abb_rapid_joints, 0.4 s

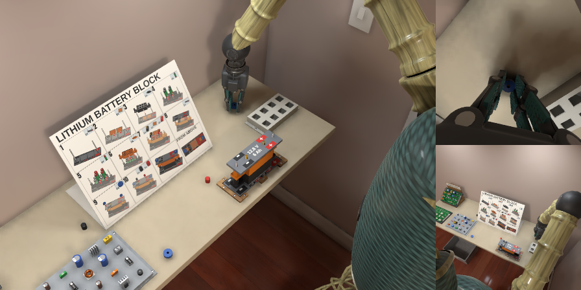R joints 136 20 -4 109 -26 -28 83, 681 -395 874, 0 0 -100, -97 -24 0, 20. Torso joints 643. Camera 238 683 1964, 28 -60 -75, -91 -42 0
MoveAbsJ [136.3,20.4,-4.1,109.0,-26.3,-27.5,82.7], vmax, fine, tool0;
g_MoveTo 19.8;
Set_torso [642.8];

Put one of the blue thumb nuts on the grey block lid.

MoveAbsJ [141.1,20.2,-1.5,113.0,-30.6,-29.6,76.4], vmax, fine, tool0;
g_MoveTo 10.5;
Set_torso [644.2];
